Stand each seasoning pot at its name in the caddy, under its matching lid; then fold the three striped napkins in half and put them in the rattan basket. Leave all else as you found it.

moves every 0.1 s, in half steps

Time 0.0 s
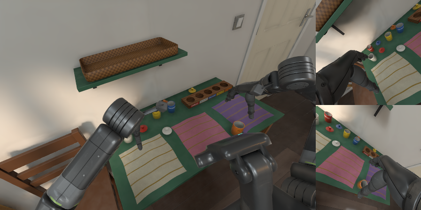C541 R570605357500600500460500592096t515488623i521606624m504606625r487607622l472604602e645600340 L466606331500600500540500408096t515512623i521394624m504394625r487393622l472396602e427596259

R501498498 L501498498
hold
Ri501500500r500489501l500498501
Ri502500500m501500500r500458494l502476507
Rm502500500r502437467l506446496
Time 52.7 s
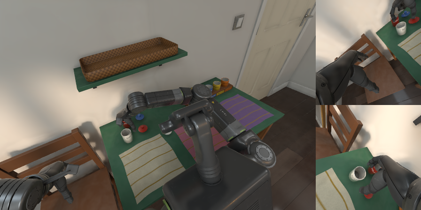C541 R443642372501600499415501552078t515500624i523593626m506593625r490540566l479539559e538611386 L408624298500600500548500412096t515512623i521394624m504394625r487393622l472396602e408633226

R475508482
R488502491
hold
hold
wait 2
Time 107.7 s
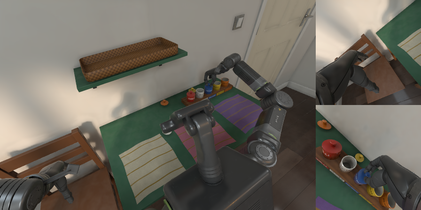C541 R573643456500600500438500578006t514535624i524557625m506557625r490543556l478542551e630627381 L408624298500600500548500412096t515512623i521394624m504394625r487393622l472396602e408633225

hold
Rt502510498i498494498m500497499
hold
R501498498t503511497
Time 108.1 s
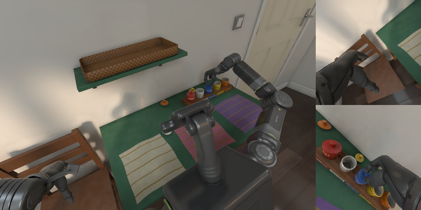C541 R573643456500600500438500578007t514535624i524557625m506557625r490543556l478542551e630627381 L408624298500600500548500412096t515512623i521394624m504394625r487393622l472396602e408633225

hold
Rt501507498i499496499m500498499
Rt500501500i500499500m500499500
Rt500499500i500501500m500501500
Rt500498500i500501500m500502500
Rt500498500i500502500m500503500
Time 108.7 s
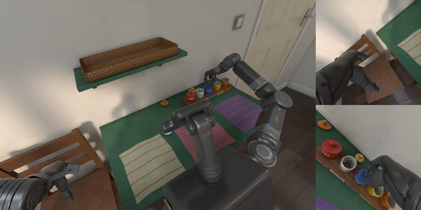C541 R573643456500600500438500578010t514533625i524559626m506558625r490543556l478542551e630627381 L408624298500600500548500412096t515512623i521394624m504394625r487393622l472396602e408633225

Rt500498500i500503500m500503500
Rt500494500i500508500m500507500r500499502l500499502
Rt501492500i500509500m500509500r500497504l500499503
Rr500498506l501498506
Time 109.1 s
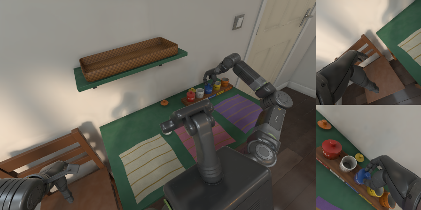C541 R573643456500600500438500578026t515526625i524567626m506567625r490540559l478541553e630627381 L408624298500600500548500412096t515512623i521394624m504394625r487393622l472396602e408633225

Rr500499504l500499504
Rl500500503
Rr500500502l500500502
Rr500500502
Rr500500502l501500501
Rr500500502l501500501
Rr500500502
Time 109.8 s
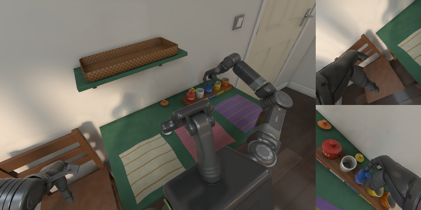C541 R573643456500600500438500578030t515524625i524569626m506569625r490540565l479540559e630627381 L408624298500600500548500412096t515512623i521394624m504394625r487393622l472396602e408633225

hold
Rt500499500i500501500m500501500l500499501
R501490498t500497500i500504500m500504500
R501478498t500499500i500501500m500501500
R497464497t500495500i500505500m500505500
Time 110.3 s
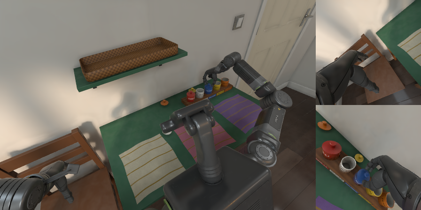C541 R573641456500600500438500578034t515522625i524571626m506571625r490540566l479539560e630627381 L408624298500600500548500412096t515512623i521394624m504394625r487393622l472396602e408633225

R490454494502500501500t500499500i500501500m500501500
R479458488504500501500t500494500i500506500m500506500
R470468484506500502500t500499500i500501500m500501500
R470480484t500494500i500505500m500505500
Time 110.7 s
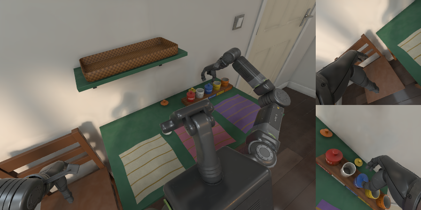C541 R568634454499600502438498578043t515518625i524576626m506576625r490540566l479539560e628625383 L408624298500600500548500412096t515512623i521394624m504394625r487393622l472396602e408633225

R477488487503498503500t500491500i500508500m500508500
R488494491m500508500
hold
hold
hold
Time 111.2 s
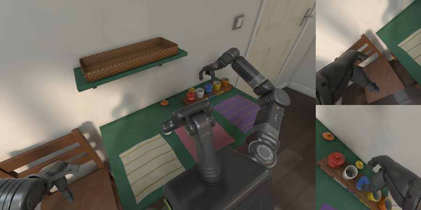C541 R566633453498600503437496578060t515509625i524584626m506584625r490540566l479539560e627624383 L408624298500600500548500412096t515512623i521394624m504394625r487393622l472396602e408633225

hold
Ri499501500
Rt500496500i498506500m499492498
Rt500489500i495513500m498474485
Rt500483499i494517499m499465467
Rt501483498i494514498m501472457
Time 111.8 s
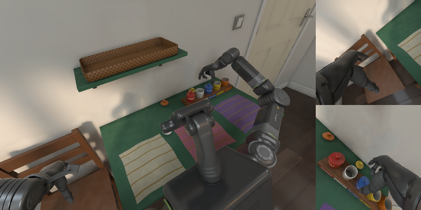C541 R566633453498600503437496578066t515495624i518601625m505551599r490540566l479539560e627624383 L408624298500600500548500412096t515512623i521394624m504394625r487393622l472396602e408633225

Ri496508498m501487468
hold
Rt500499500m500499495
hold
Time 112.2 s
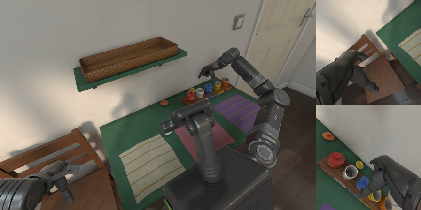C541 R566633453498600503437496578072t515487623i515606624m506543575r490540566l479539560e627624383 L408624298500600500548500412096t515512623i521394624m504394625r487393622l472396602e408633225

R499498497t500504501i500496501
R491498495t500508502m500500499r500500499
R480498490t500502501i500496501r500501500
R467498485502500501500t500504501i500496501r500500501
